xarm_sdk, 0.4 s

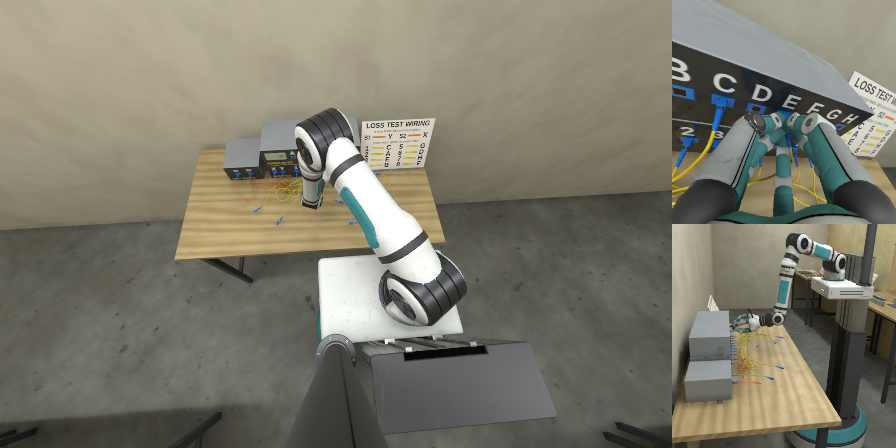R 682 175 154, 94 -26 -24, -34 -83 -44, 10, tips 0 -12 148, 6 -1 143, 8 10 149, -9 11 150, -6 -1 143. Base. Camera 2 184 950, 41 -3 -91, -8 -100 0
arm.set_servo_cartesian([681.8, 174.8, 153.6, -118.3, -60.1, -80.6])
arm.set_gripper_position(53)
arm.move_thumb(0.0, -11.9, 147.9)
arm.move_index(6.0, -0.5, 143.3)
arm.move_middle(7.6, 10.1, 148.6)
arm.move_ring(-9.2, 10.7, 150.2)
arm.move_little(-5.6, -0.6, 142.8)
base.move(0.0, 0.0, 0.0)

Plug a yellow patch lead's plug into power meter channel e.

arm.set_servo_cartesian([686.6, 176.0, 154.8, -116.5, -59.9, -81.2])
arm.set_gripper_position(0)
arm.move_thumb(0.0, -8.0, 146.1)
arm.move_index(-2.8, 1.2, 137.9)
arm.move_middle(2.4, 3.7, 145.0)
arm.move_ring(-4.3, 5.5, 147.2)
arm.move_little(3.4, 1.1, 137.9)
base.move(0.1, 0.2, 0.0)
